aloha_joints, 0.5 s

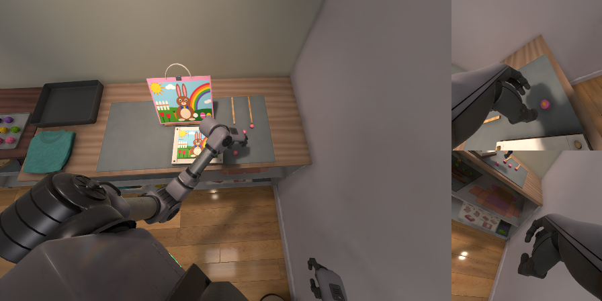R joints -51 52 133 29 -35 4, 259 -330 95, 0 0 -100, 85 52 1, 13, tips 16 27 109, 23 66 109, 5 44 74, -11 40 66, -27 38 59. L joints 3 -1 107 19 -78 -31, 474 209 79, 0 -1 -100, -84 54 0, 44, tips 15 -19 124, 24 -80 125, 5 -75 125, -11 -40 66, -27 -38 59. Torso joints 600. Base. Head 41 69. Camera 202 37 827, 27 24 -93, 66 -75 0
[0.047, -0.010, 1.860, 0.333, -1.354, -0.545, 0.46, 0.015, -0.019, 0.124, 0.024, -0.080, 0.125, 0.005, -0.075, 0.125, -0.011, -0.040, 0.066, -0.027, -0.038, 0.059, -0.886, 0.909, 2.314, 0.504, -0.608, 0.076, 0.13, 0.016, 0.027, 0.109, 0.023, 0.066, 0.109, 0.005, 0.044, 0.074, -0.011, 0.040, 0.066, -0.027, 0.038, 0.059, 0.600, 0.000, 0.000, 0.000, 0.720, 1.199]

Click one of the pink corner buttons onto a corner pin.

[0.026, -0.026, 1.831, 0.323, -1.308, -0.567, 0.34, 0.015, -0.023, 0.124, 0.023, -0.071, 0.125, 0.005, -0.071, 0.125, -0.011, -0.040, 0.065, -0.027, -0.038, 0.060, -0.889, 0.913, 2.314, 0.502, -0.604, 0.080, 0.14, 0.016, 0.027, 0.109, 0.023, 0.066, 0.109, 0.005, 0.044, 0.073, -0.011, 0.040, 0.066, -0.027, 0.038, 0.059, 0.600, 0.000, 0.000, 0.000, 0.718, 1.199]
